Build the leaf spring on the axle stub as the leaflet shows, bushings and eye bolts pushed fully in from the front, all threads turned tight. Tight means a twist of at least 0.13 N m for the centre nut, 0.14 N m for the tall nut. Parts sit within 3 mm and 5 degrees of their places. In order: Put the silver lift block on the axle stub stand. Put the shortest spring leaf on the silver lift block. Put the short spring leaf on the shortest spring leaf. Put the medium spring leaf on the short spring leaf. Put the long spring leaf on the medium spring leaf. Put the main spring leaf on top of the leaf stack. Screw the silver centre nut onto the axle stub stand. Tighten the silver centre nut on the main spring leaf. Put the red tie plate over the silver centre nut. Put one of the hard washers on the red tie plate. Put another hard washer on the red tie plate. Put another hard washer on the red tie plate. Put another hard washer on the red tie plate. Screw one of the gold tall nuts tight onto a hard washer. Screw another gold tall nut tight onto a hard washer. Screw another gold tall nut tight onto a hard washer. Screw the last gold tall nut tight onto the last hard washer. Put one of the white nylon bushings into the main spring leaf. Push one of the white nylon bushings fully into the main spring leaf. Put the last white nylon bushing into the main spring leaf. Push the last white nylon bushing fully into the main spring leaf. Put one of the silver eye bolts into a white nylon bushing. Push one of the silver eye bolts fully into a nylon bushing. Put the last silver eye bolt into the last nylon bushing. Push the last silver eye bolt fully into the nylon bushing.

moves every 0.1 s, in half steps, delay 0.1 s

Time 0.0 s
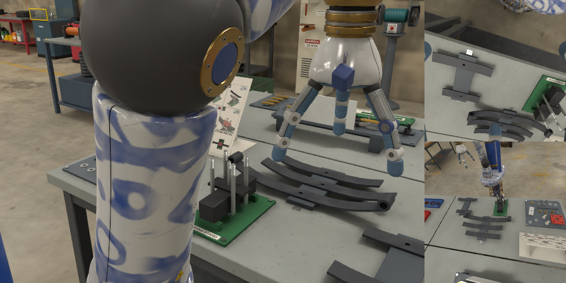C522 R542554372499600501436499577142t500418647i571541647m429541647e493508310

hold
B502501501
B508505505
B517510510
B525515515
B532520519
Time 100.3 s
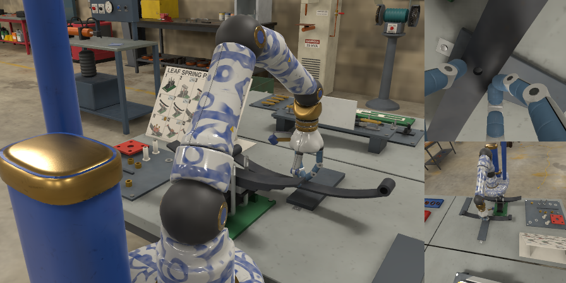C522 R564626498505600506562493578018t500458645i503503647m496501645e514526442

R453408483t500527486i475480458m519496482
R442430480496500504500t500504502i499494500m486514539
R442444480t500475519i535516534m461528556
R465468488t500480518
R490492497t500474515i527509519m469525528
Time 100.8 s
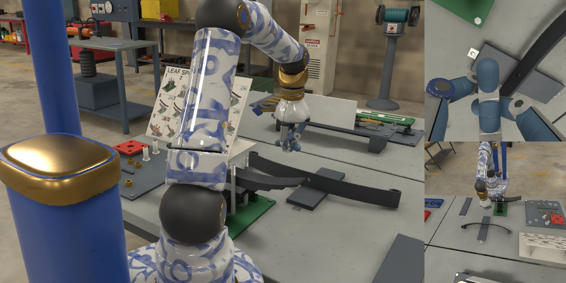C522 R551605493503600504562495578020t500487640i485498636m519482628e505516430

Rt500445503
R500500500500500500500
Rt500463496
Rt500488497
Rt500500499
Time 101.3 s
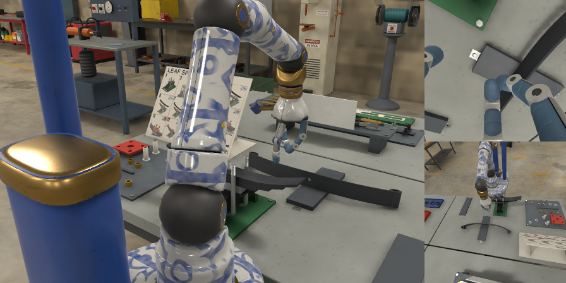C522 R551605493503600504562495578040t500428647i505507648m497497645e505515430

Rt500507499
Rt500512500
Rt500513500
Rt500512500
Rt500509500
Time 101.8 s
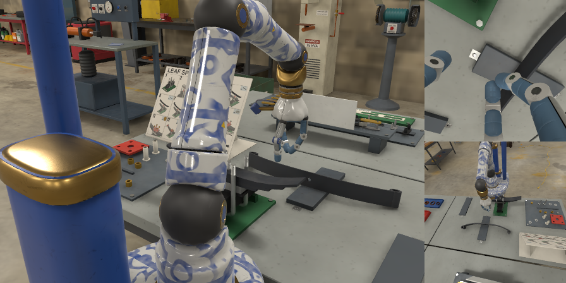C522 R551605493503600504562495578032t500441647i506505648m495500647e505515430

Rt500506500
Rt500505500
Rt500505500
Rt500505500
Rt500505500i498498498m501502500
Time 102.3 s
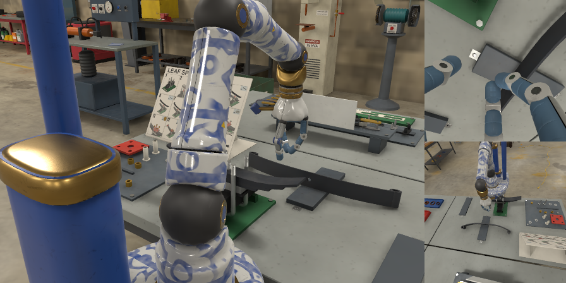C522 R551605493503600504562495578026t500451647i506505648m495500647e505515430

Rt500505500
Rt500505500
Rt500505500i497498499m502502500
Rt500505500
Rt500505500
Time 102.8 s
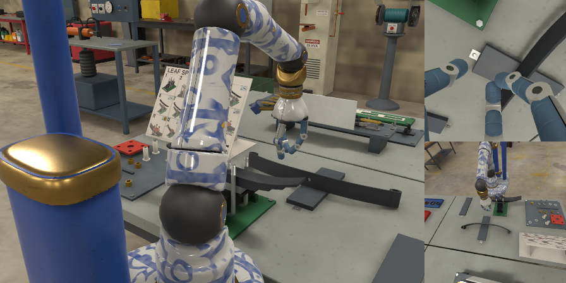C522 R551605493503600504562495578021t500458647i507504648m494501647e505515430

Rt500505500
Rt500505500m503501499
Rt500505500i497498498
Rt500505500
Rt500505500
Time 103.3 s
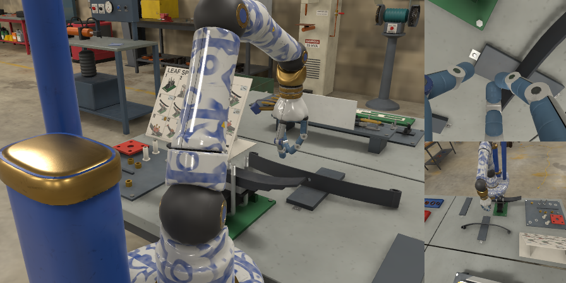C522 R551605493503600504562495578016t500466647i507504648m494501647e505515430

Rt500505500
Rt500505500
Rt500505500
Rt500505500
Rt500505500
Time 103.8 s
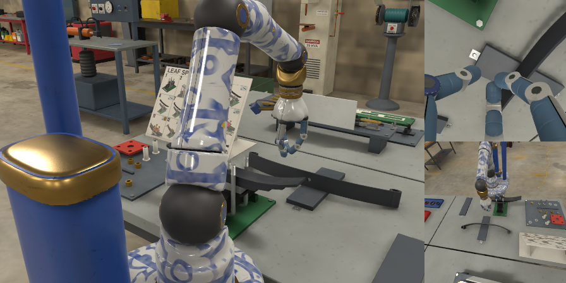C522 R551605493503600504562495578011t500474647i507504648m494501647e505515430

R502498502t500505500 B498500500
R505498507t500505500 B496500500
R509500511t500505500 B493500500
R513500515t500505500 B491500500
R514500518t500505500 B488500500
